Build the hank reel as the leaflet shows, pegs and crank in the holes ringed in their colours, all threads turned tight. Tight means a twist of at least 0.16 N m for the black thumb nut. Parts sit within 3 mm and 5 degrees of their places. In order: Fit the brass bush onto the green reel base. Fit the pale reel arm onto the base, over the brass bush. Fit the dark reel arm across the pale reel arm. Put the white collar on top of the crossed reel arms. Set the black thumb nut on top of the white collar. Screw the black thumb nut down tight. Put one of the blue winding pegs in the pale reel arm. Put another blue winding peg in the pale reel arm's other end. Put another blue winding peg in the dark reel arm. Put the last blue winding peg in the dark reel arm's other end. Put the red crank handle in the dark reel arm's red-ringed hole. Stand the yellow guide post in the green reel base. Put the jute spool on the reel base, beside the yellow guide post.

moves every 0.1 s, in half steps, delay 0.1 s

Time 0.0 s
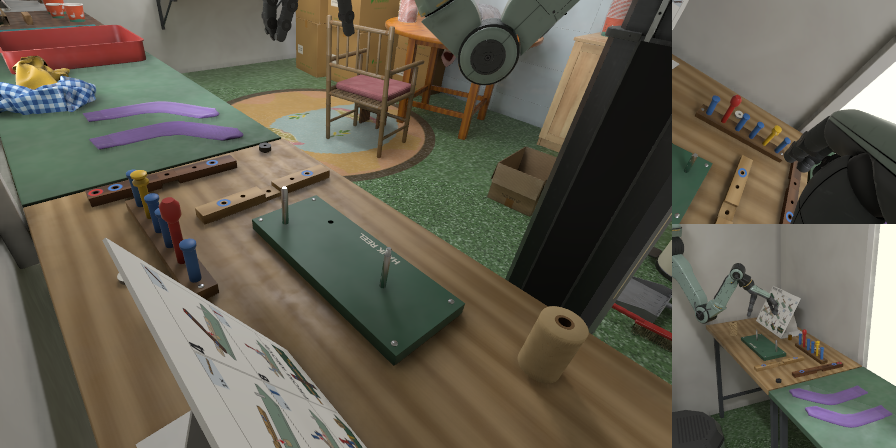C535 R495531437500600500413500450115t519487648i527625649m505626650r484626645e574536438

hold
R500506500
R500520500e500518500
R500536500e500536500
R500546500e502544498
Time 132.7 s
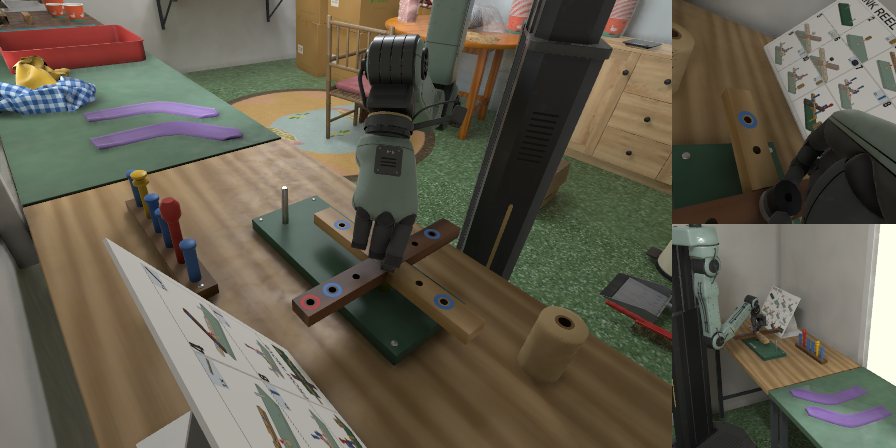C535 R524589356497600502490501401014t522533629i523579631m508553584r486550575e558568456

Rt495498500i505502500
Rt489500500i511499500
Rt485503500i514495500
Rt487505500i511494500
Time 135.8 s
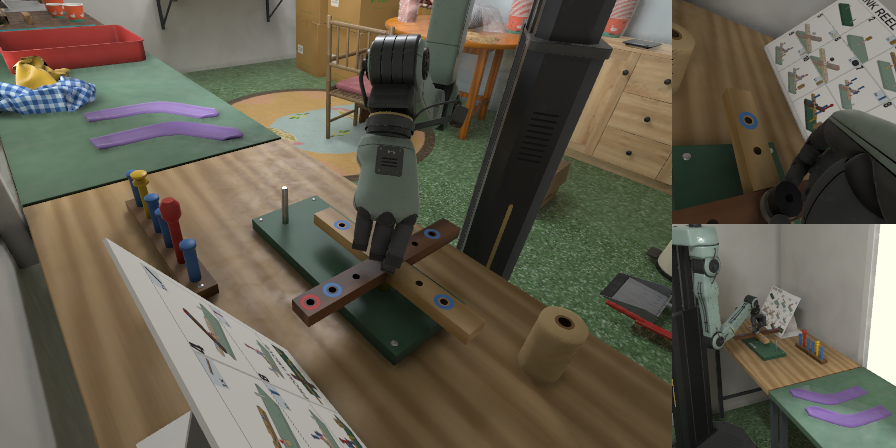C535 R524589356497600502490502401016t522532629i523581631m508552590r487548580e558568456

Rt500500499i500498499m500500499r500500499
Rt500503497i500495497m500500497r500500497
Rt501507497i501493496m500500496r500500496
Rm500500496r500500496
Rt501507498i501492497m500500496r500500496
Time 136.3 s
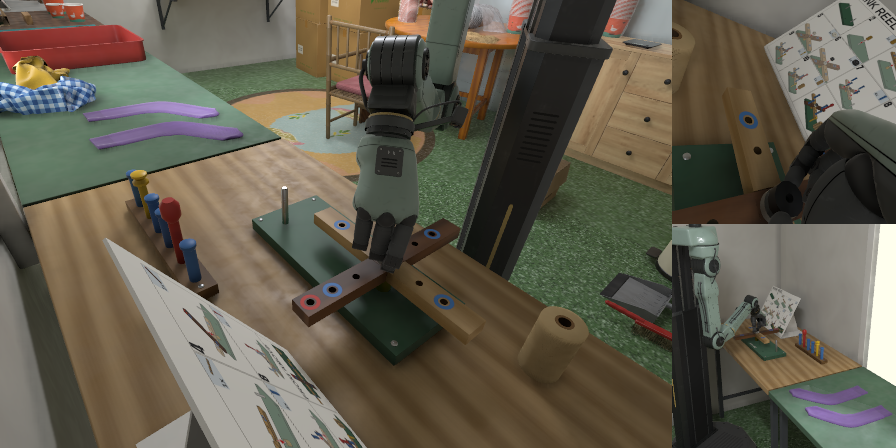C535 R524590356497600502490502401013t522533628i523578630m508552586r487548577e558568456

Rm500500496r500500497
Rm500500496r500501497
Rm500500496r500501497
hold
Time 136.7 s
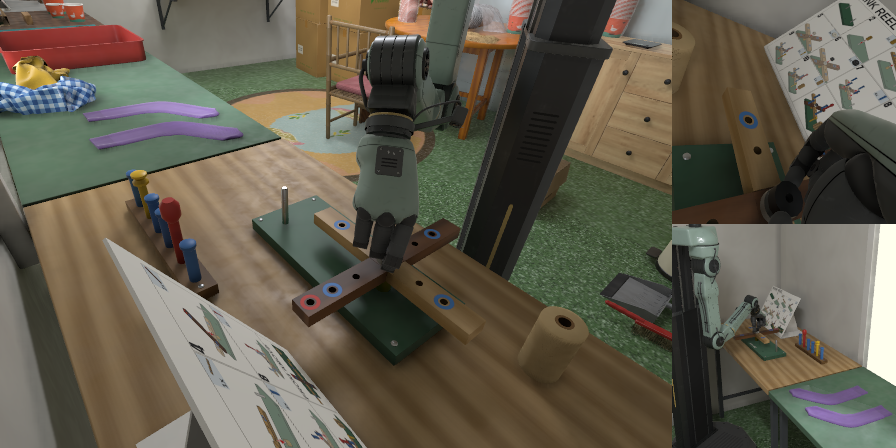C535 R524590356497600502490502401013t522533628i523578630m508553581r487549572e558568456

Rm500500497r500501497
hold
Rm500501497r500501498
hold
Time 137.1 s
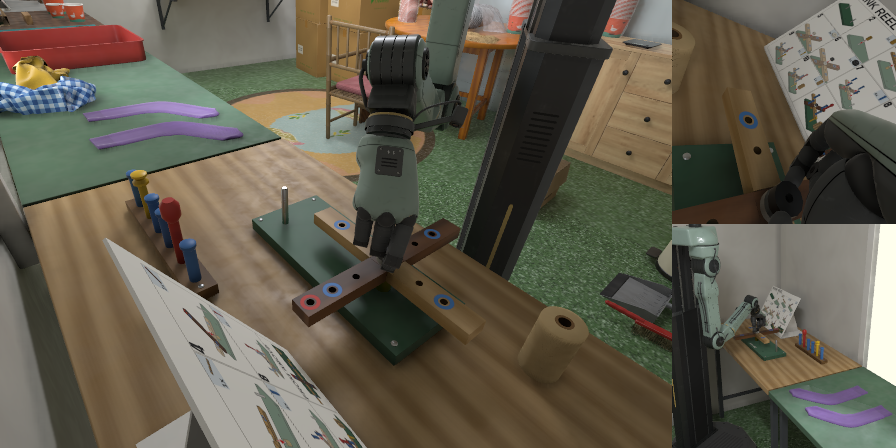C535 R524590356497600502490502401013t522533628i523578630m508553578r486550569e558568456

Rr500502499
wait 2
Rt501506498i501495498m500500501r500499501
Rt500499500i500503500m500500502r500499502
Rt499497500i501505500m500500503r500499503
Rt495498500i506503500m500500504r500499503
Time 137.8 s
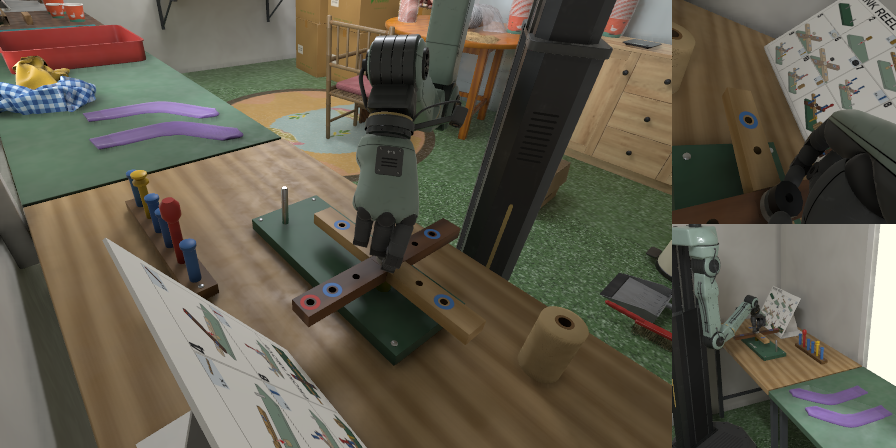C535 R524589356497600502490502401015t522533629i523580630m508554577r486551569e558568456

Rt488500500i511499500r500499503
Rt485503500i514495500m500500503
Rt488505500i511494500r500500502
Rt495507499i504493499
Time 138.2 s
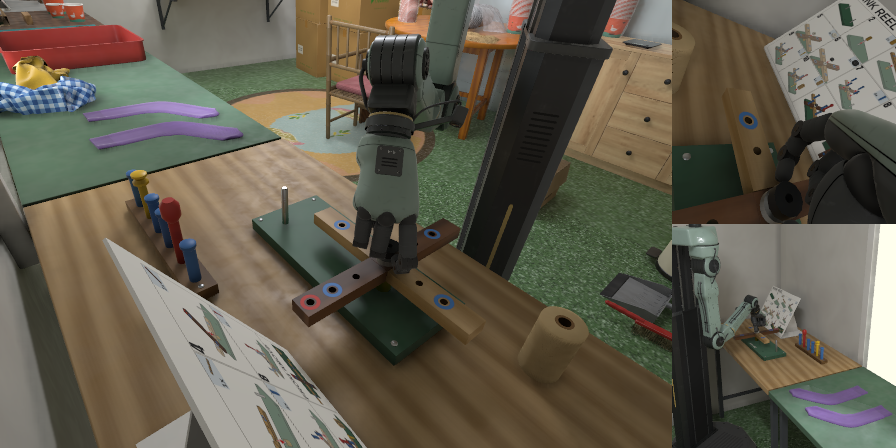C535 R524589356497600502490502401014t509533629i537579631m508553581r487550573e558568456

Rt502509499i497491498m500500501
Rt507511498i494490497r500500501
Rt508507499m500500501
Ri495493497r500500501
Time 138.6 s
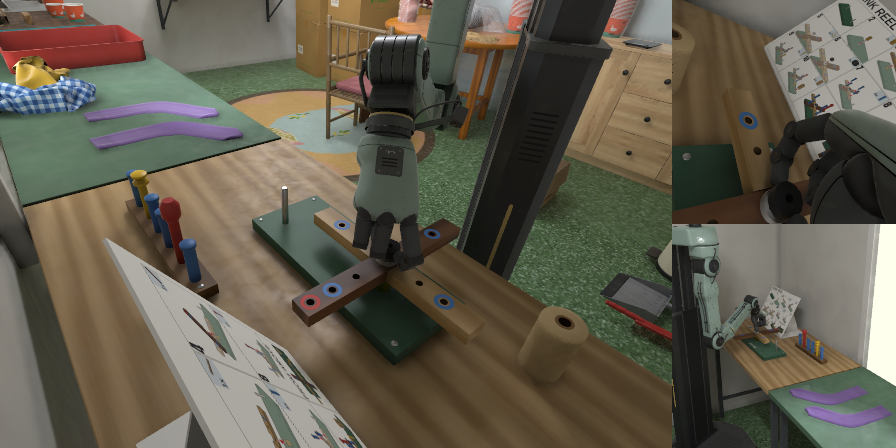C535 R524589356497600502489501401005t508540629i537573630m508553583r487550574e558568456

Rt508505498i494494497m500500501
Rt509505497i493494496r500500501
Rt510505497i493494496
Rt512505497i493494496
Rt514505497i494494496
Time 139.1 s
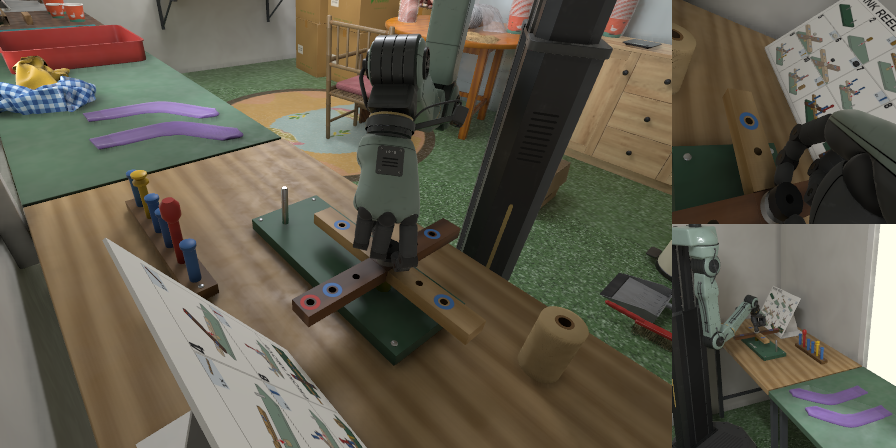C535 R524589356497600502490502401007t509538628i533575631m508553583r486550575e558568456

Rt514505497i495493497
Ri496492497m500500501
Rt508506497
Rt506502498i499497498
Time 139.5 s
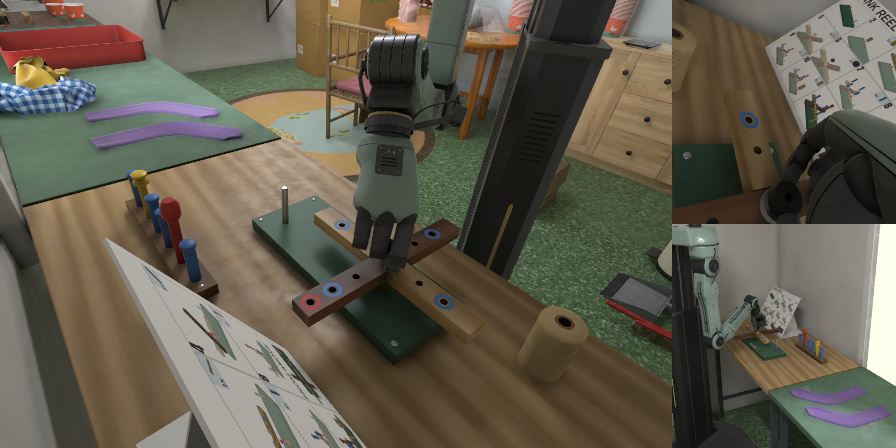C535 R524589356497600502490501400011t517536629i525579631m508553584r486550575e558568456

Rt505497499i499503499
Rt505495500i499505500
hold
Ri500502500
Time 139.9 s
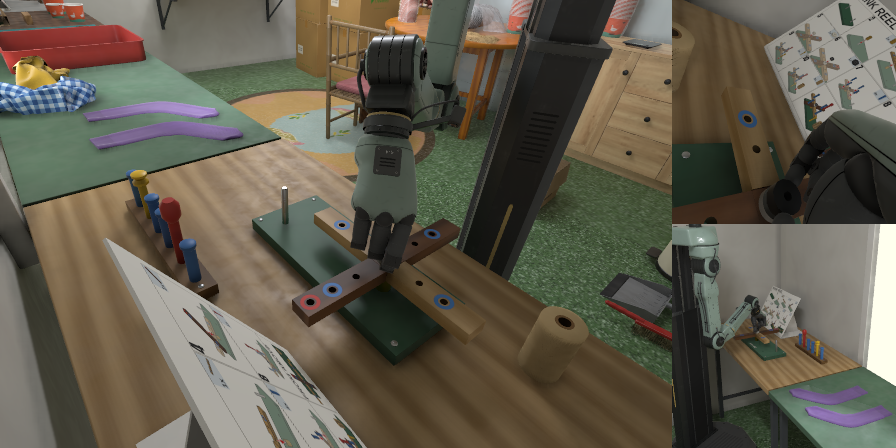C535 R524590356497600502490502401016t521533628i523581630m508553584r486550575e558568456

hold
hold
Rm500500501
Rt500499500m500499504r500499503
Rm500499505r500498505
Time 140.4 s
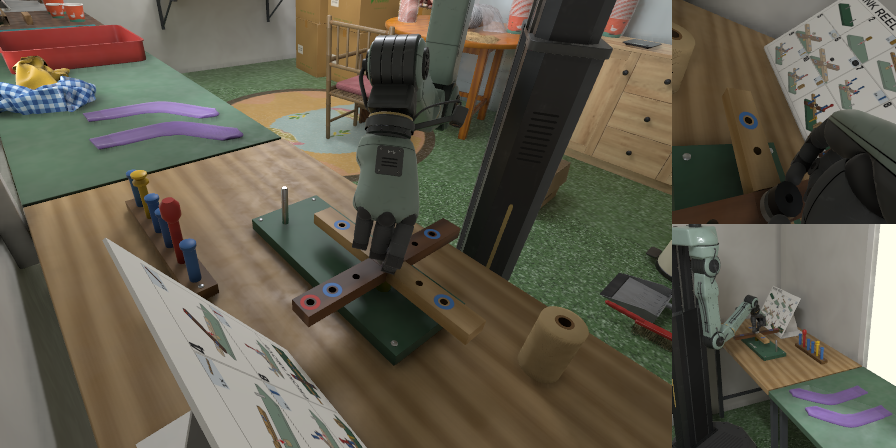C535 R524589356497600502490502401019t522530629i523583630m508553585r486550575e558568456

Rt500502500i500499500r500499504
Rt500505500i500496500
Ri500495500
Rt499500500i500495500
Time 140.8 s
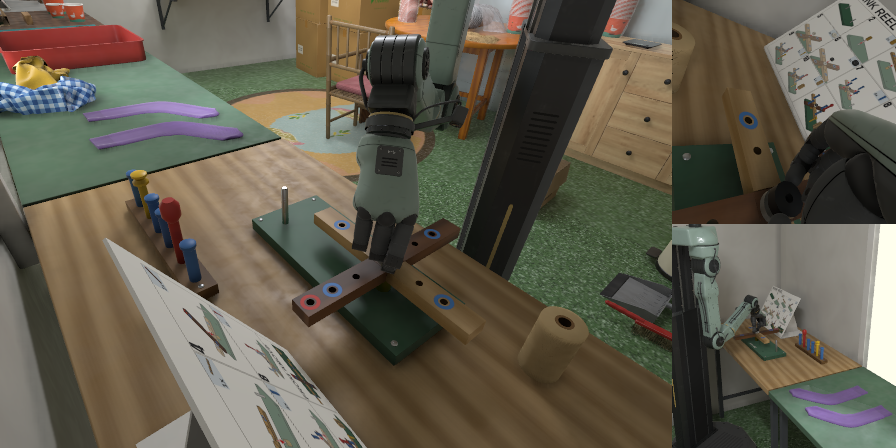C535 R524589356497600502490502401015t522532629i523581630m508552589r487548580e558568456

Rt500500499i500499499
Rt501506497i501493497m500500497r500500497
Rt501513495i502488495m500500496r500500496
Rt501515494i502486494
R500500500500502500500t501516495i502485494m500500496r500500497
R500498500500514500500m500500496r500500497
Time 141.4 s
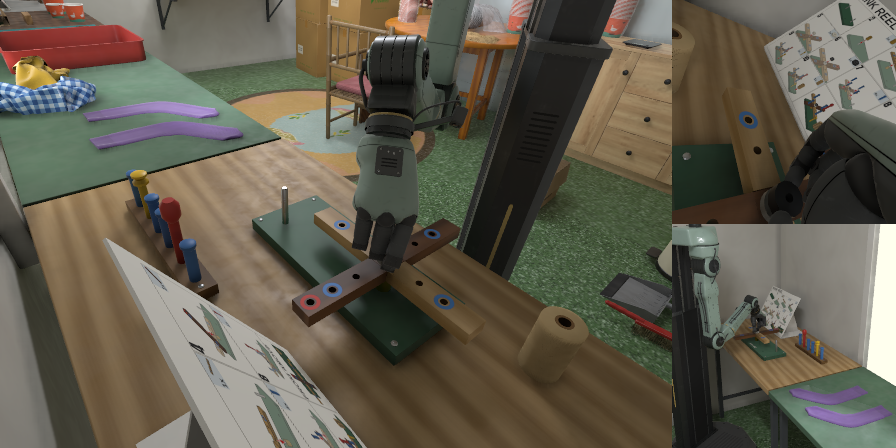C535 R524590356497600502489502401013t523534628i523578630m508552586r487549576e558568456

R500498500500528500500m500500496r500500497
R500500502500534500500t502516494i503486494m500500496r500501497
R500500502500536500500m500500496r500501497
R498500502500538500500
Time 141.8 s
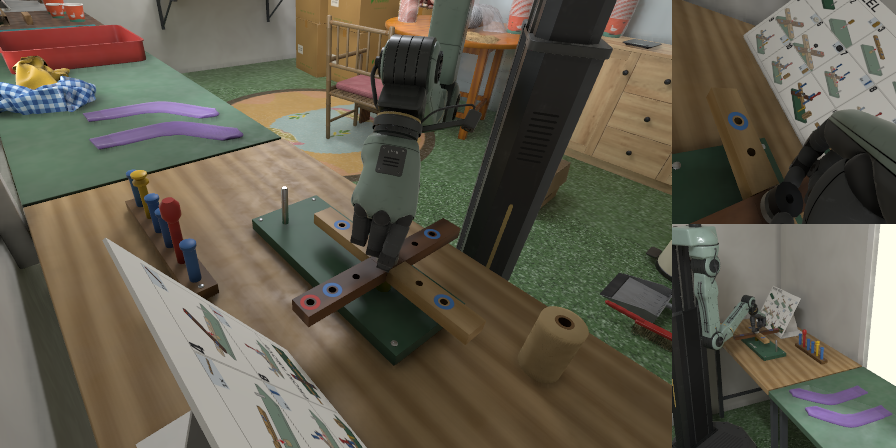C535 R524589356497600502472502404012t520534629i523578630m508553581r487549573e559568457

R500500502500536500500m500501497r500501497
R500500500500522502500
R498500500500510502500t508515493m500501498r500501497
R498500502500504500500
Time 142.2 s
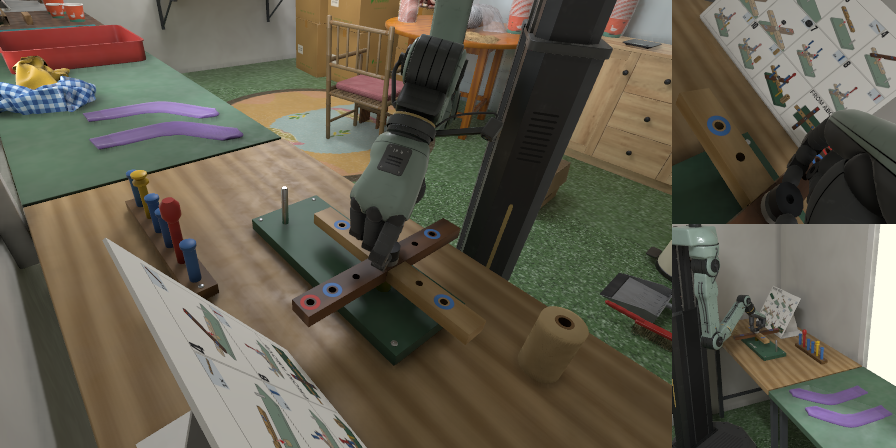C535 R524589356498600503451501413012t516535628i525577630m508553577r486550569e559568458

hold
Rt508512495i501489495r500501500
Rt503505498i500495498
Rt499500500i500499500r500500501
Rt500499500i499500500r500499500
R498500500i499500500
Rt501498500i500500499
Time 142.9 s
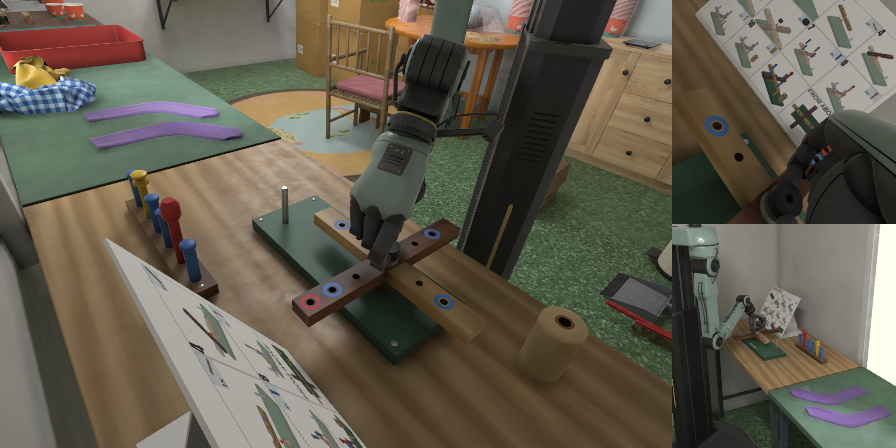C535 R524589356497600503450501413014t516534629i525579630m508554576r486551568e559568458

Rt500497500i500502500
Rt502492501i500507500m500499504r500499503
Rt504492500i498508500m500499508r500499506
Rt505496500i498505500m500498509r500500508
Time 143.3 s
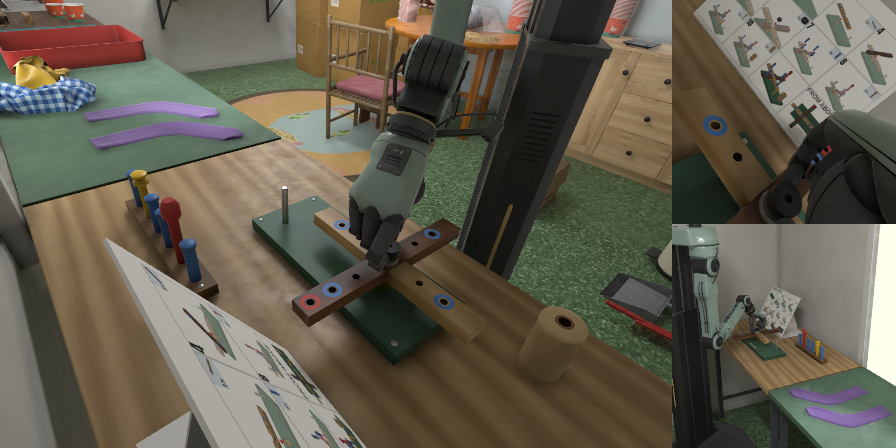C535 R524589356498600503450501414019t516530629i525582630m508553577r486550568e559568458

Ri498501500m500500507r500499507
Rm500500505r500499506
Rt501501500m500501504
hold
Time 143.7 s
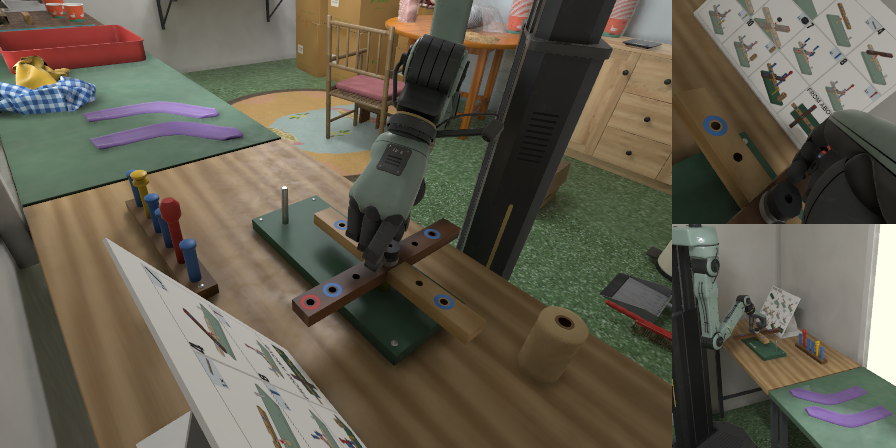C535 R524589356498600503450501414025t521525629i522587630m508552587r487549578e559568458

hold
R500478500
R500458500
R500452500
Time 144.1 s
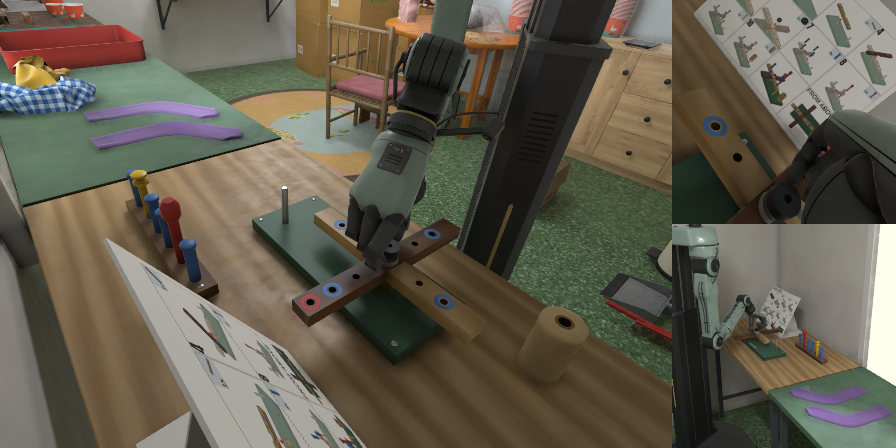C535 R524588356498600503450501414025t522526629i522587630m508553589r487549579e559568457

R502458500
R500474500
hold
hold
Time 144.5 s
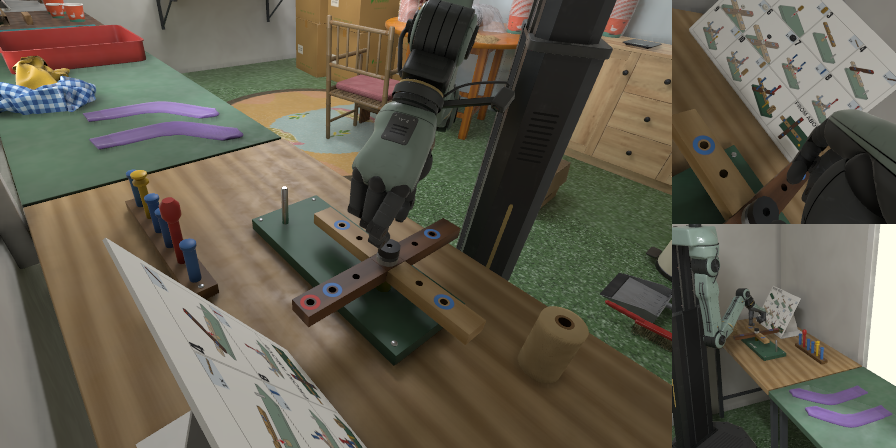C535 R524579356498600503450501414025t522526629i522587630m508553589r487549579e558567453

hold
Rt500499501i500501502m500500501
Rt501494509i500509512m499501514
Rt501480518i501524519m498517541
Rt501468517i504532515m499543554
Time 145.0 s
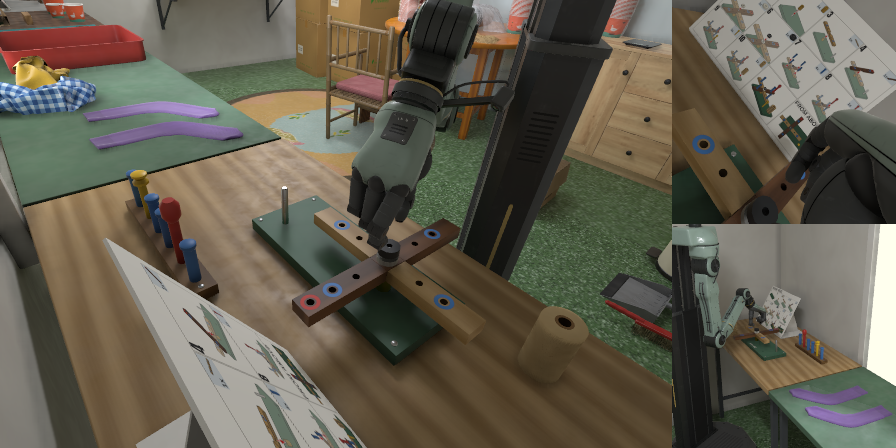C535 R524579356498600503450501414039t523518639i522599644m507554608r487549579e557567452

Rt500470509i508526506m501568542
Rt497482501m502555519
Rt497493499i505504499m502531503
Rt497497499m501510500
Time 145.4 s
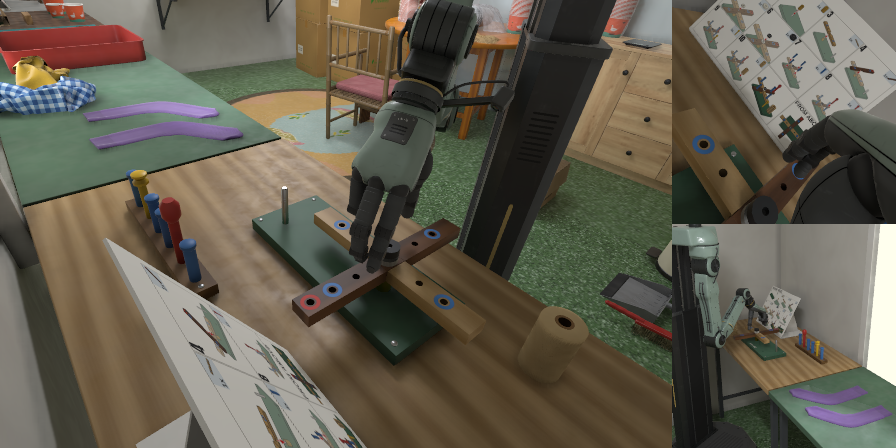C535 R524579356498600503450501414114t521489648i530624649m508620650r487549579e557567452

hold
Ri500501500m500502500
hold
hold
hold
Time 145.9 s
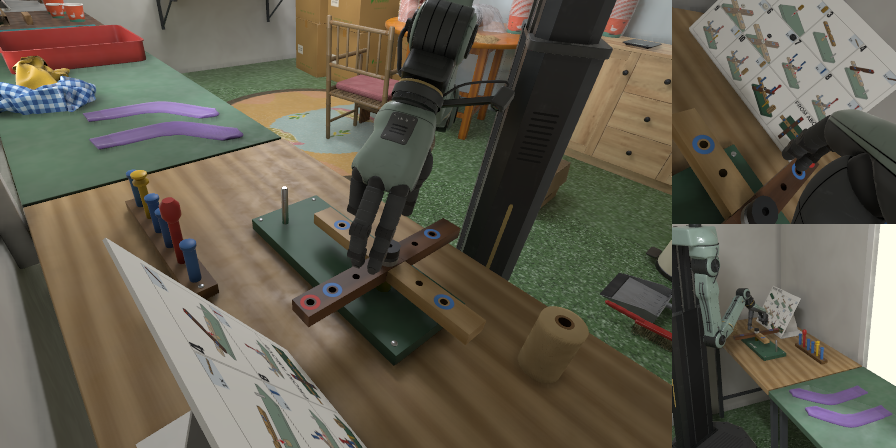C535 R524579356498600503450501414115t519487647i531626649m508626650r487549579e557567452

R471494502495494503500t500508501i500494501m500496500
R444490505491488506500t500511501i500491501m500493500
R433492507484486509500t500513501i500489501m500490500
R435494507475484513500t500511500i500490500m500490500
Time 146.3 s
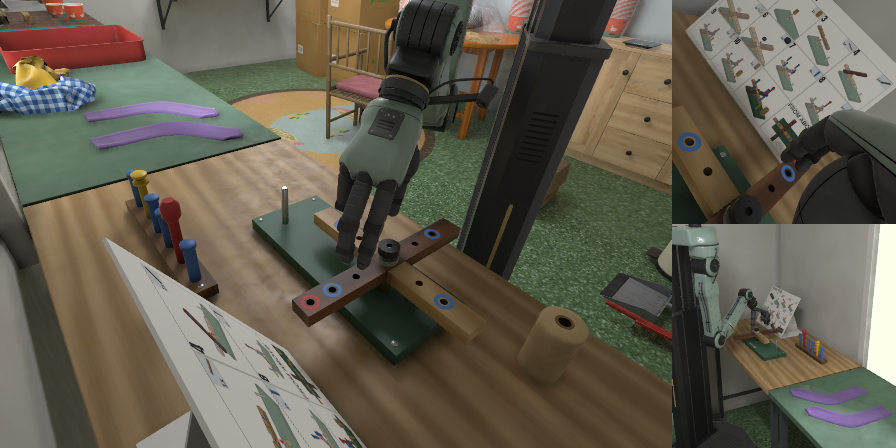C535 R518578356495600499454497411108t519494649i531619650m508622650r487549579e557567453

R437498508473484515500t500511500i500490500m500489500
R439500508475482513500t500511500i500490500m500489500
R430500504489480514500t500511500i500490500m500489500
R418500502504478513500t500511500i500490500m500489500
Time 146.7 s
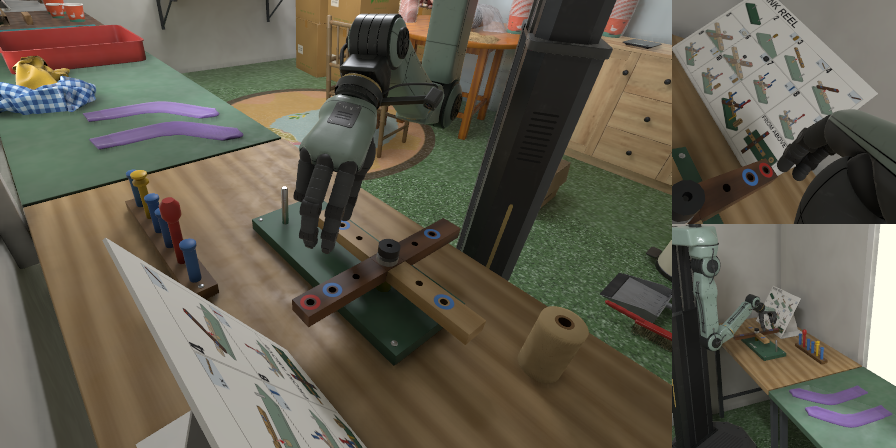C535 R504577357487597480467477408080t519508649i531606650m508608650r487549579e560568460

R413502499514476513500t500510500i500490500m500489500
R414504499520476514500t500509500i500490500m500489500
R418504500521476516500t500508500i500490500m500489500
R420504500519478518500t500509500m500489500
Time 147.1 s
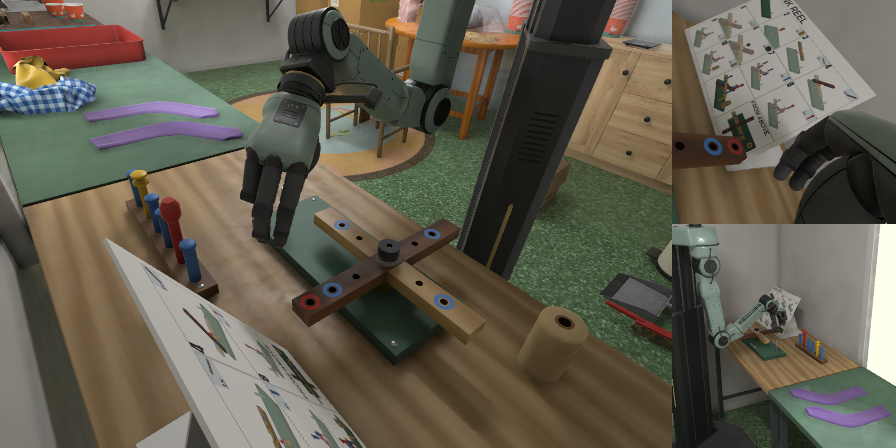C535 R485578358481597485487482403054t519521649i531593650m508594650r487549579e550567450

R414506499517480518500t500503500i500494500m500494500
R410510500513480517500t500503500i500495500m500495500
R422518501508486512500i500497499m500498499
R441524500503492507500t501511498i499494498m500494498r500500498
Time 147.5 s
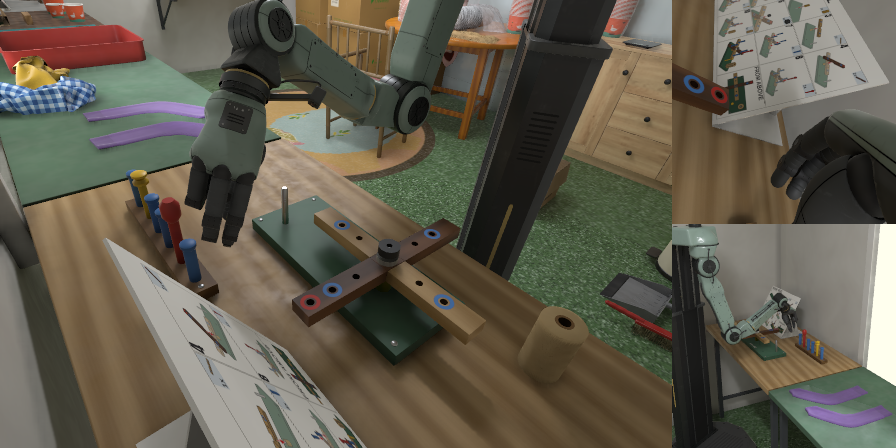C535 R465579358470595493505494400038t519527649i531584650m508584650r487549579e536563440

R465530499499496504500t500502500i500499500m500499500r500500501
R482538498t500506499i500496500m500497500r500500499
R486542497t499496501i501502501m500502501r500500501
R488538498
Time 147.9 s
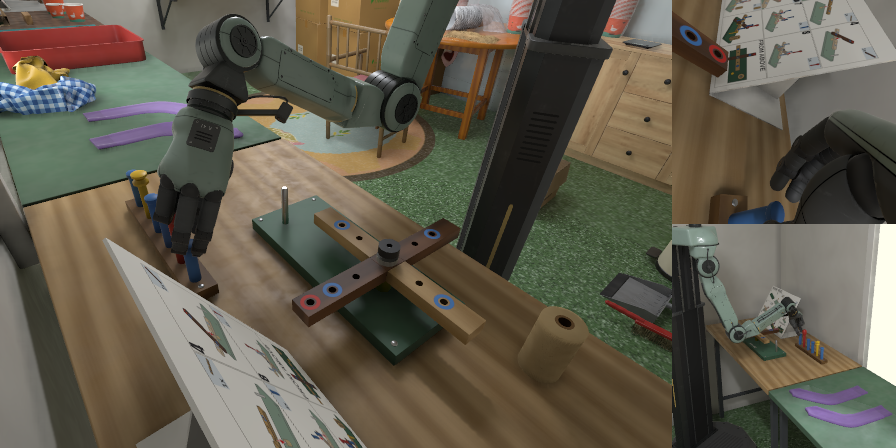C535 R456586358468594493509495401029t520533648i530581650m508581649r487549579e532562439

R492522498r500500501
hold
hold
hold
